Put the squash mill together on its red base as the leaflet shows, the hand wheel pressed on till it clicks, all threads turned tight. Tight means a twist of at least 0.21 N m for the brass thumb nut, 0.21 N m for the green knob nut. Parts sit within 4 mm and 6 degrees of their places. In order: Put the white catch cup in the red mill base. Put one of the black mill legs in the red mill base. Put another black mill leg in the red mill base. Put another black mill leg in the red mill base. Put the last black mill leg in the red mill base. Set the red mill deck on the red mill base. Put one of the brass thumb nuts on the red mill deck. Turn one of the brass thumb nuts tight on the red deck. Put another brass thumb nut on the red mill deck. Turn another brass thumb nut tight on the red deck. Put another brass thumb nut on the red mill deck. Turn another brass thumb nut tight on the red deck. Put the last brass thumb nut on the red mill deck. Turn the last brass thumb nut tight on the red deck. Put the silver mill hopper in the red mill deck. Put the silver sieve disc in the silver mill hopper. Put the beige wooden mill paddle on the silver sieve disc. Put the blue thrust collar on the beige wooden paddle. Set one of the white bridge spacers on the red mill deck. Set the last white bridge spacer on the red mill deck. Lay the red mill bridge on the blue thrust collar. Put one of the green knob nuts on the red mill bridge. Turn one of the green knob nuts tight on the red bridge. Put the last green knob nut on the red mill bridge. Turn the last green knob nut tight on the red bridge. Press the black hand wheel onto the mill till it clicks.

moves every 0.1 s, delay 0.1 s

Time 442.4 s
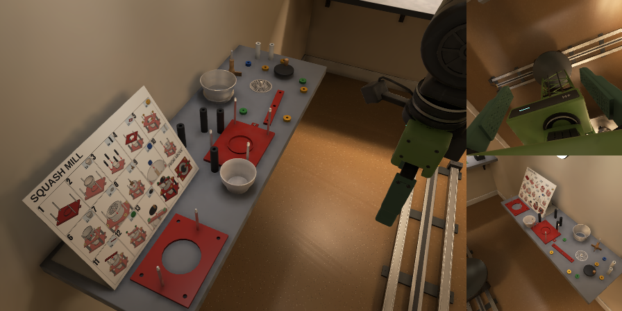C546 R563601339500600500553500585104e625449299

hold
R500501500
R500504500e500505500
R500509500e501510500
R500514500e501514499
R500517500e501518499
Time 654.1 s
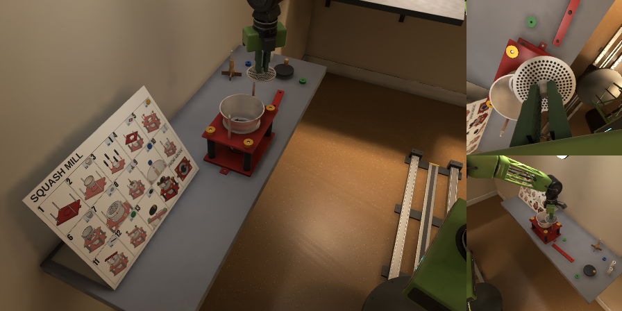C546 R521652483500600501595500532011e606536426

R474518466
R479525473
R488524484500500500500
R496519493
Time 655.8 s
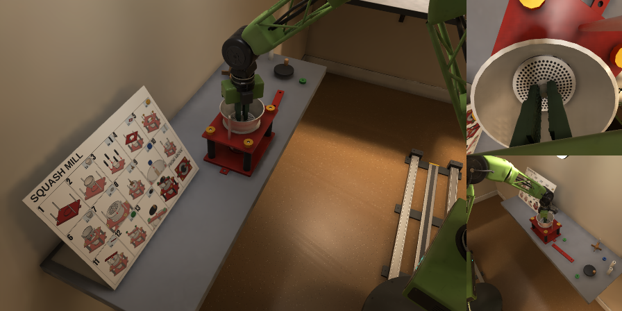C546 R510683469500600500595500532011e588546428

R500508500
R500505500
hold
hold
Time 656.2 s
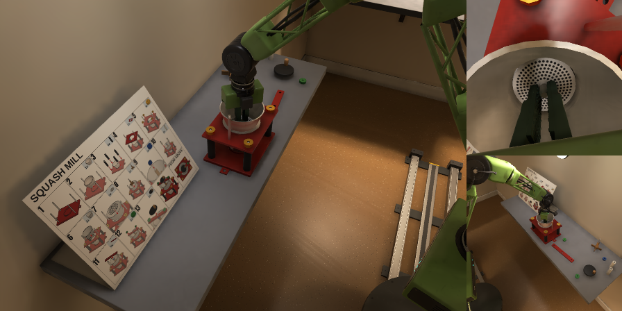C546 R510686469500600500595500532011e587546428

R500500500500500500513
hold
hold
hold
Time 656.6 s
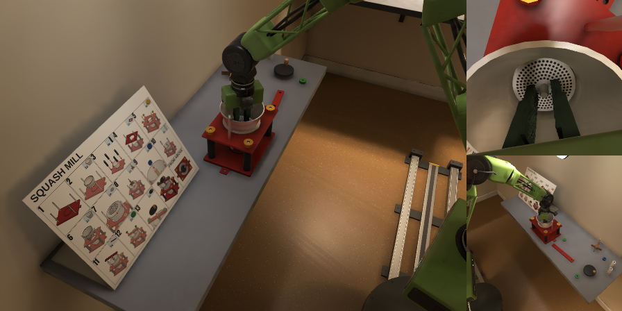C546 R510686469500600500595500532024e587546428

R500498500
R500490500
R500479500
R500465501
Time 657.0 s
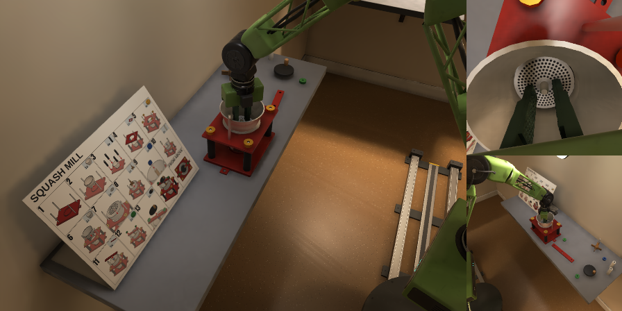C546 R510681469500600500595500532024e589545427

R500455503500499500508
R500452512
R499456524501498500500
R497467536502497501500
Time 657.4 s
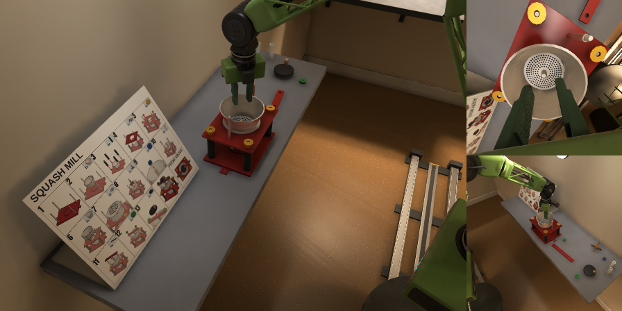C546 R510661474500600501594500534032e597540425

R497477545502497501500
R497488552502496501500
R497496554502496501500
R496501553502496501500
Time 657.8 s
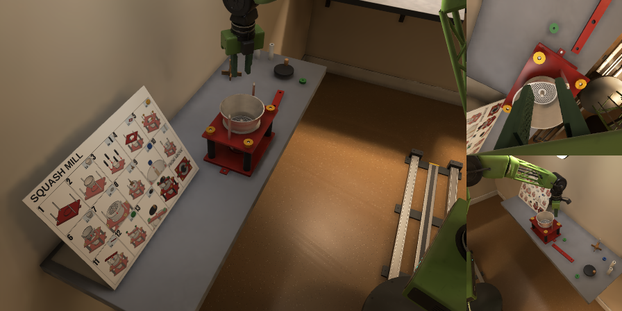C546 R509655496498600503592500539032e597543435

R496504553503496501500
R497507553503496501500
R497509553502496501500
R496512552502496501500
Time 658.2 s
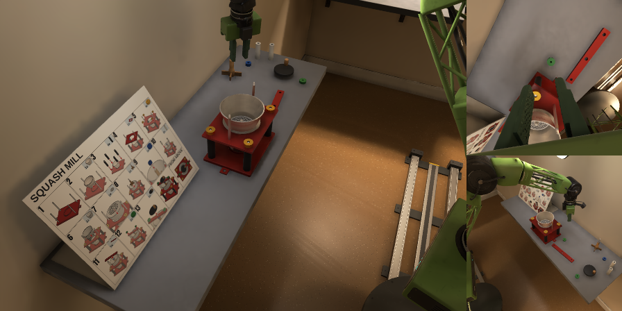C546 R507657519497600506589500545032e593551448

R496515552503496501500
R497517551503496501500
R497519550502496502500
R497521549502496502500
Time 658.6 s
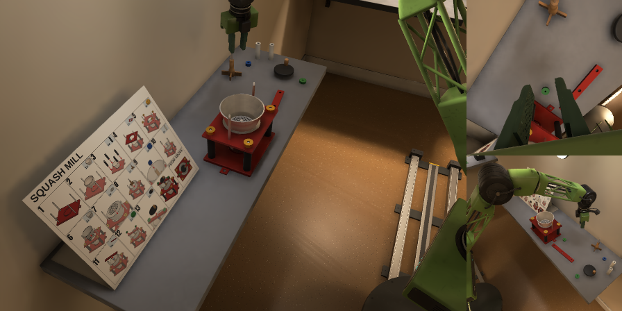C546 R506664542495599509586500551032e589561462

R497521548503496501500
R497520547503496501500
R496518543502496501500
R498513533
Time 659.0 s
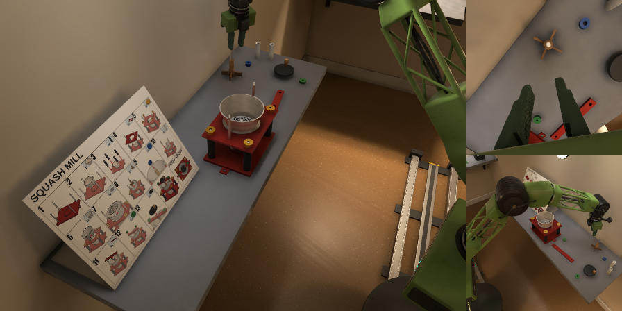C546 R505673562493599511583500556032e585574476

R498509520501499501500
R499503509
R500501503
hold
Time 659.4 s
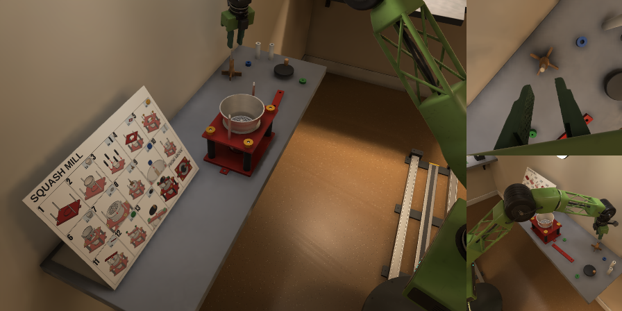C546 R504675568492599512582500557032e585578480

hold
R498510503
R496521506
R494532509501500500500
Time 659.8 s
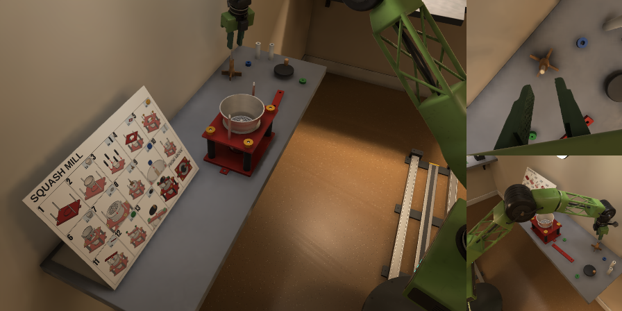C546 R503680569492599512583500556032e583580481

R494537509
R496539506
R499536502
R500524500
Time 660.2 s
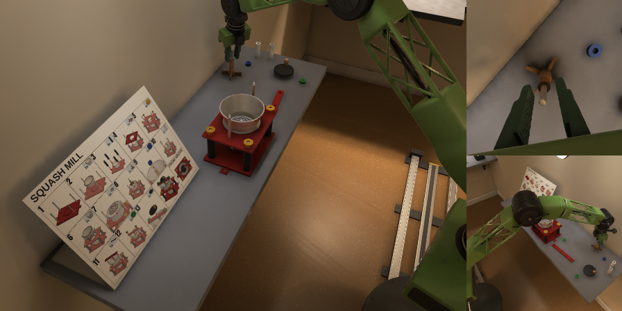C546 R502696572492599513583500556032e579588486

R499515500
R500508500
hold
hold
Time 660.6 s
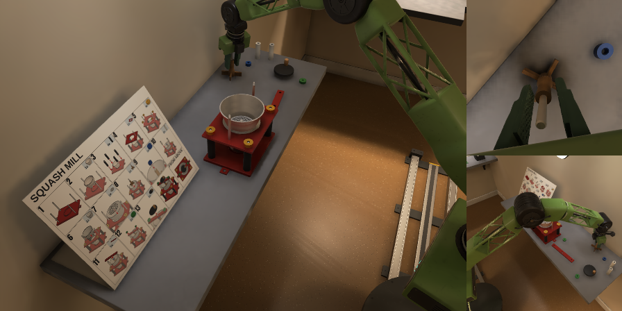C546 R502700572492599513583500556032e579590486

R500500500500500500468
R500500500
hold
hold
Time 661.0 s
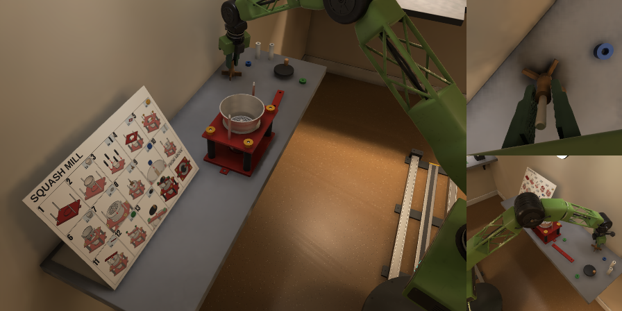C546 R502700572492599513583500556017e579590486

hold
hold
hold
hold
R500490499
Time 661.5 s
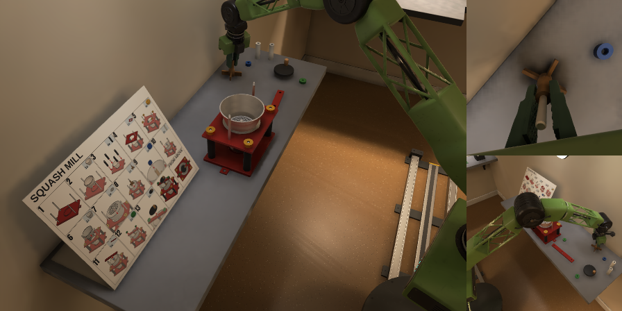C546 R502700572492599513583500556016e579590486

R502480497
R507470488
R513467478500501500500
R518466468500502500500
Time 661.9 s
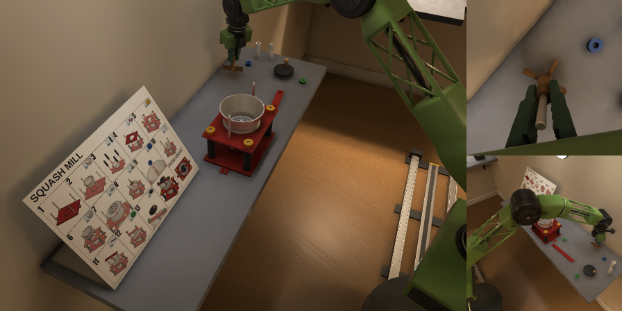C546 R505689567491599513583500556016e583580481

R521470464500503500500
R521472463
R522472462499502500500
R522472462499503500500
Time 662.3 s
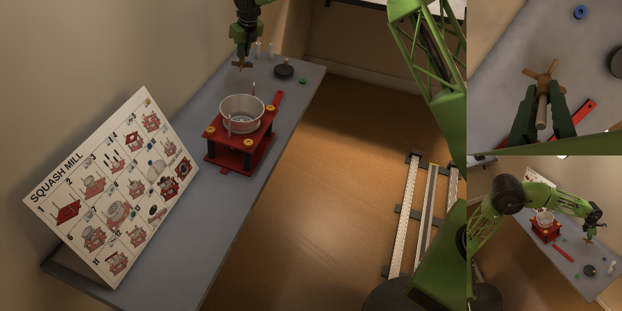C546 R514676550491599514585500553016e592563467

R522472462
R521472461500502499500
R520473461500503499500
R518473460499503499500
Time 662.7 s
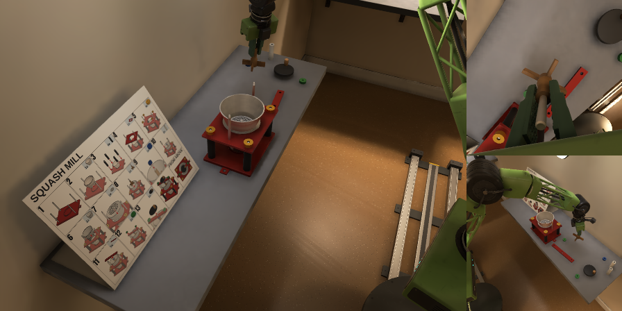C546 R523664533492599515587500550016e602548453

R516473459499503500500
R514474458499503500500
R513475457500503500500
R509477456500504499500
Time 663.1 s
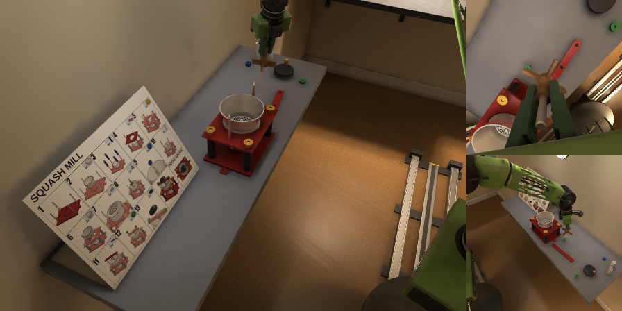C546 R529653515492599515589500546016e612537438

R505478454499504499500
R497481453499504500500
R491484453500504500500
R481490455500505500500
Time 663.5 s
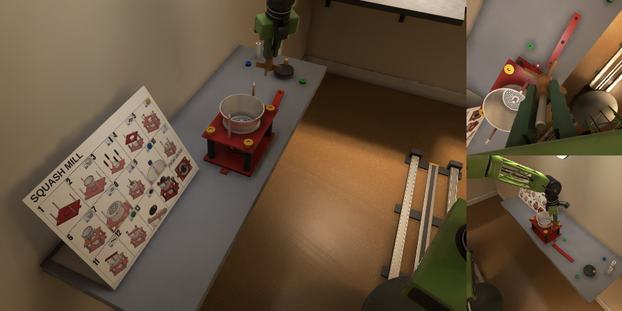C546 R529644494494599515592500540016e617531424

R474496458500505500500
R469504460499505500500
R469510462499504500500
R473519468500503500500
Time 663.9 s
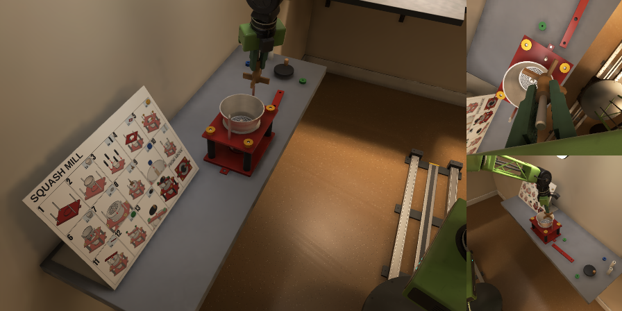C546 R516645476495599515594499533016e610532417

R479525475500503500500
R487524485
R495519494
R500509499
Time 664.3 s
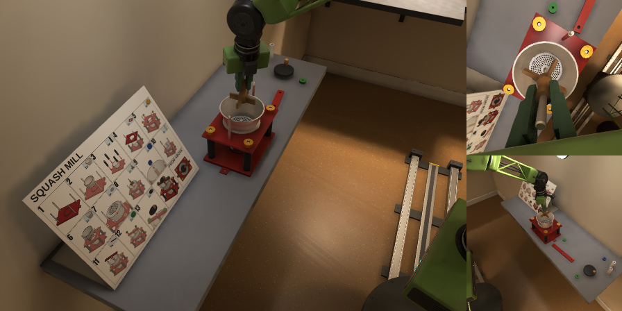C546 R510655469496599515595499530016e603535416

hold
hold
hold
R500510500500501500500
R500521501
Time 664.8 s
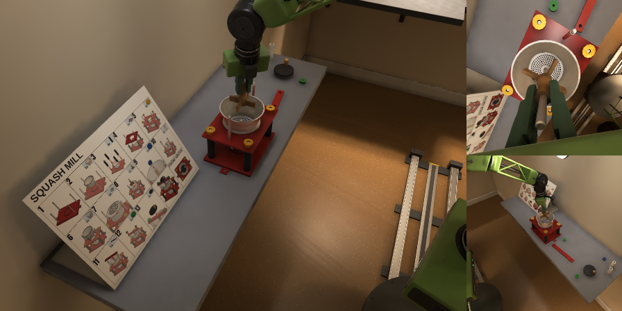C546 R510656469496599515595500530016e602535417

R499529501
R500530500499501500500
R499525500
R500518501
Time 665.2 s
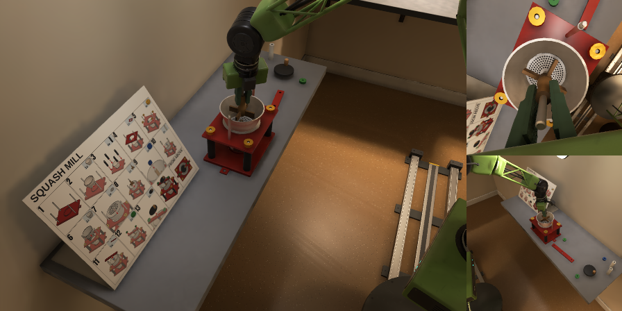C546 R510668469496599514596500529016e597539420

R500512500
R500510500
R500510500
R501509500
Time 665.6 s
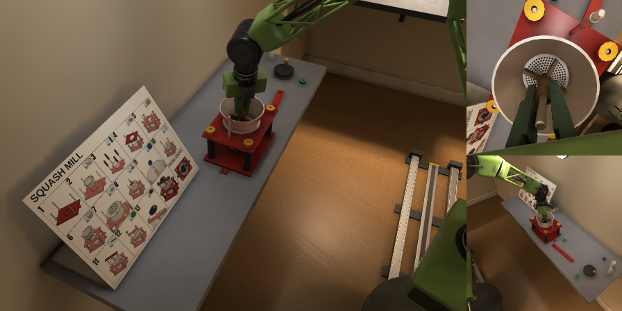C546 R510674469496599514596500529016e594540421

R500506500
hold
R500500500
hold
R500500500500500500515
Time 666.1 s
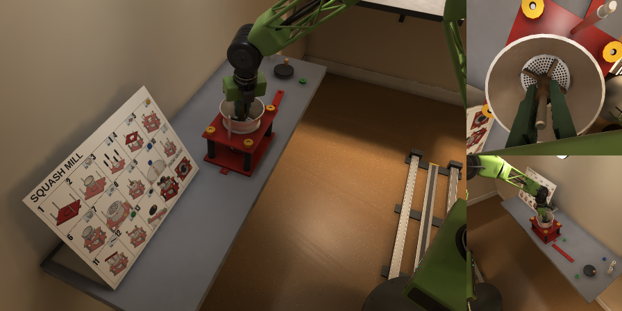C546 R510676469496599515596500529016e594541421

hold
hold
hold
R500499500
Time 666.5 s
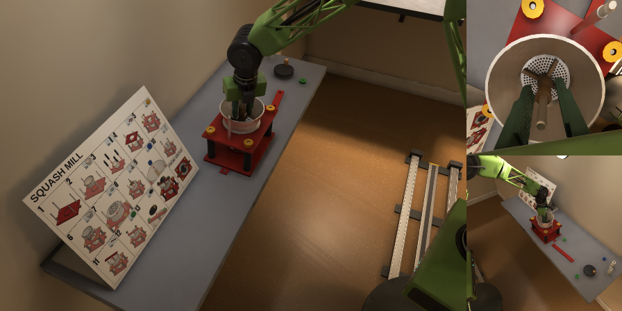C546 R510676469496599515596500529032e594541421

R500491500
R500480500
R500467500
R500459502500500500504
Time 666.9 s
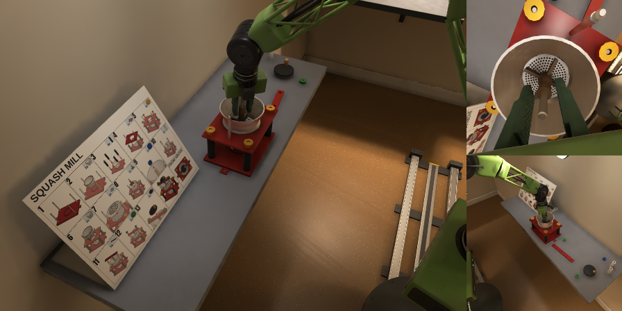C546 R510670469496599515596500529032e597538419

R501463512
R502473524499500500500
R503486537
R504493547499500499500
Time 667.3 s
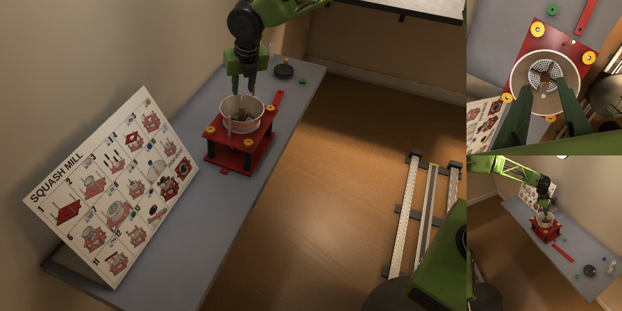C546 R510656477496599514596500529036e602536422

R503499552498500499500
R503500551498500500500
R503500551499500500500
R503501551499500499500
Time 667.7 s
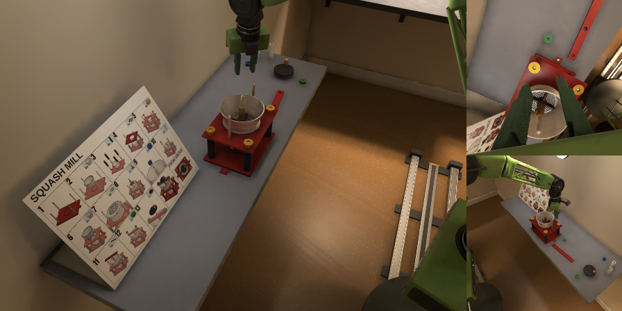C546 R512655499496599511596500529036e600542435

R504503552498501499500
R504504551
R503509550499500500500
R503516548
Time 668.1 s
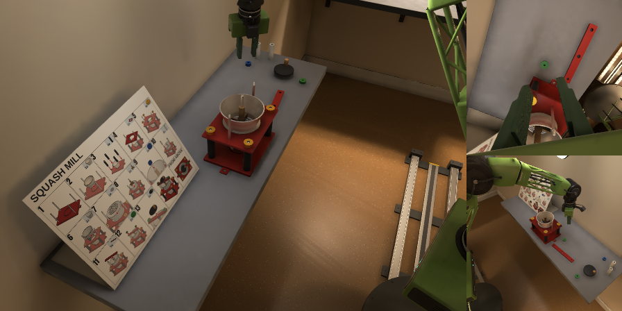C546 R514656521497600508596500528036e597549450

R503521548499500500500
R503522546498500500500
R503525545
R503527544499500499500
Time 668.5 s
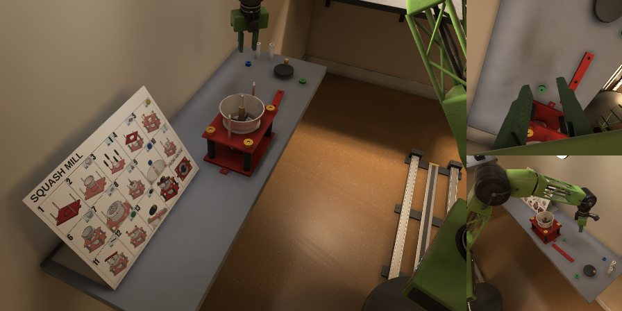C546 R515665542498600505596501528036e593561465

R503528543499500499500
R503530543
R503529542499500500500
R503529542
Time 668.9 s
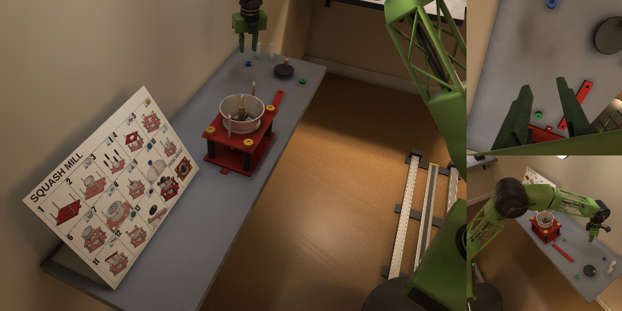C546 R517677561499600504596500528036e589575480

R503531542499500500500
R503529541499500500500
R502529540499500500500
R502527536499501500500
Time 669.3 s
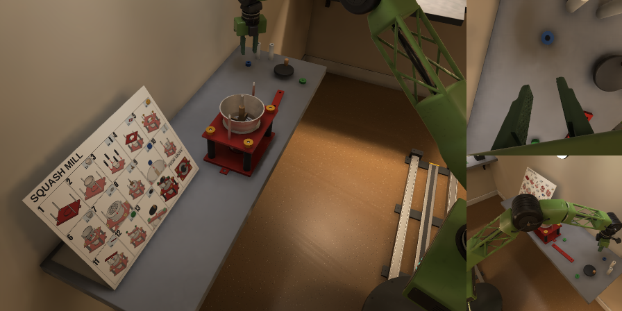C546 R518691580499600501596500528036e586592495

R502520527
R501512517500500500500
R501505508
hold
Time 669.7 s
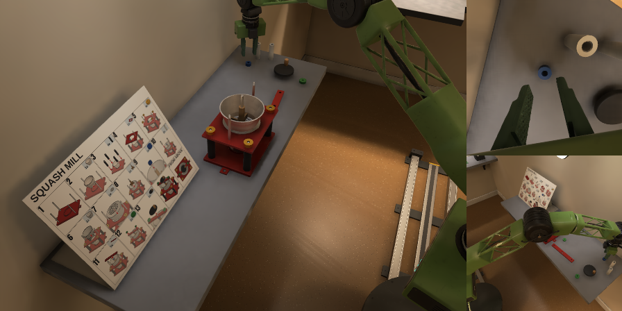C546 R519698590500600500596500528036e586601502

hold
hold
R500507500
R500515500500500499500
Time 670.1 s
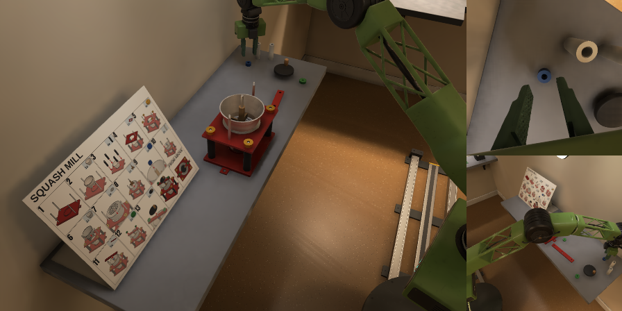C546 R519699590499600500596500528036e585601502

R500522500
R500524499
R500519499
R500512500500499500500
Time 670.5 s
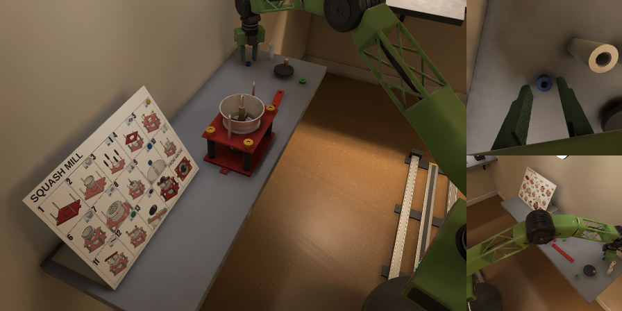C546 R519708590500600500596500528036e584605503

R500505500
hold
hold
R500500500500500500464
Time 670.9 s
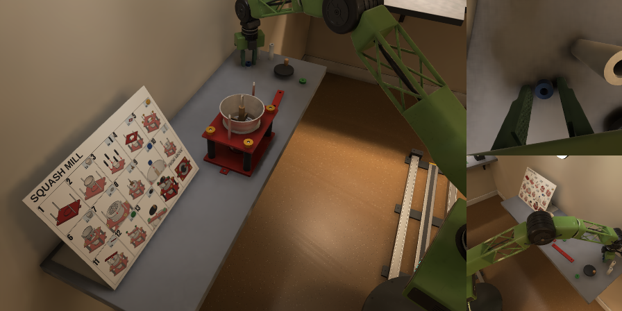C546 R519710590500600500596500529036e584606504

hold
hold
hold
hold
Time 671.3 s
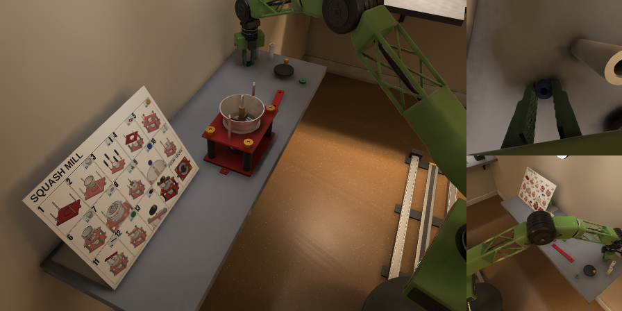C546 R519710590500600500596500529022e584606504

hold
hold
hold
R500490500
R501480498
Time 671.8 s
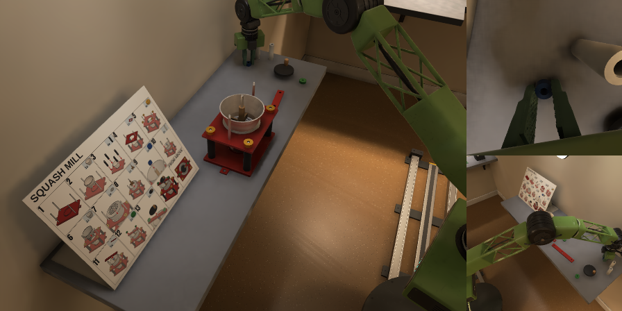C546 R519710590500600500596500529021e584605503

R505470487
R509466475
R513465466
R516470462
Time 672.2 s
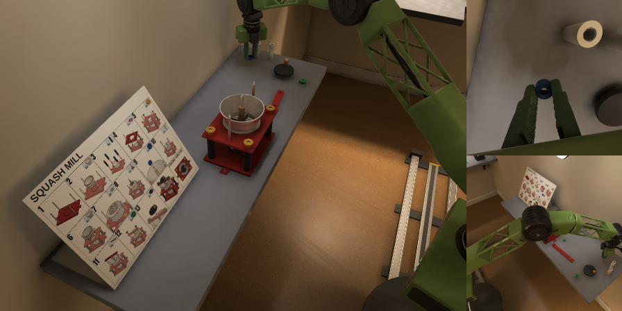C546 R522696582500600500596500529021e588590495

R517472460
R516471459
R515471459
R515472459
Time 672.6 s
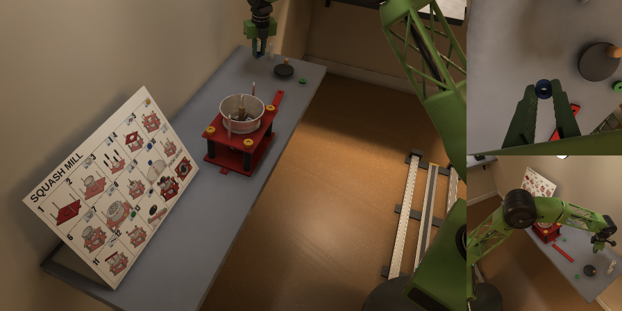C546 R529684565500600501596500529021e595570481

R515472459499499500500
R515472459
R513472458
R511472457
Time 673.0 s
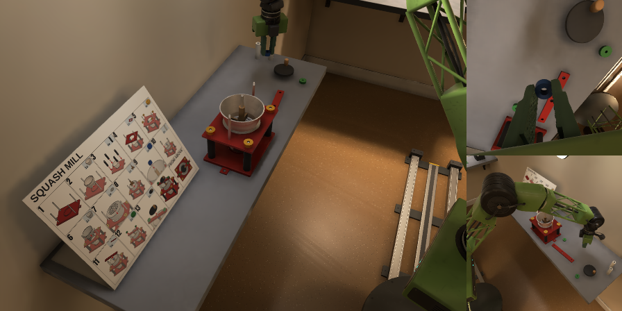C546 R535672547500600500596500529021e603555466

R509474456
R508475456500499499500
R504475455
R502476454
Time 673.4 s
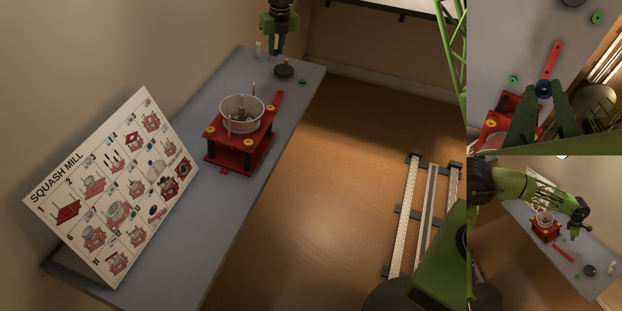C546 R539660527500600501595499530021e610543450

R498479453
R494481453
R488484453499499500500
R483487454
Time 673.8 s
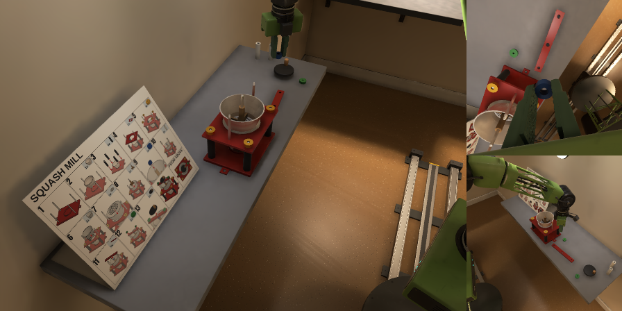C546 R537651507501600501595499531021e614535436

R476492456
R471496458
R468499459500499500500
R467499460
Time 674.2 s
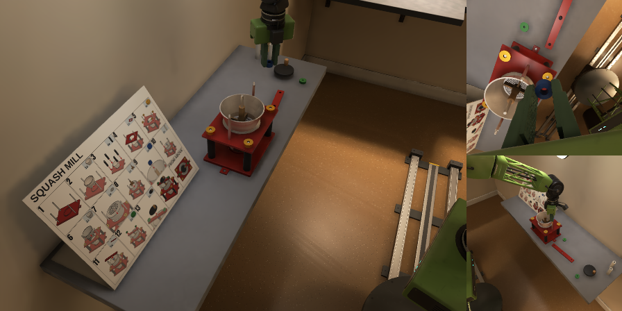C546 R526648487501600500595499531021e610534426

R468500462
R471500466
R478500475
R486501484
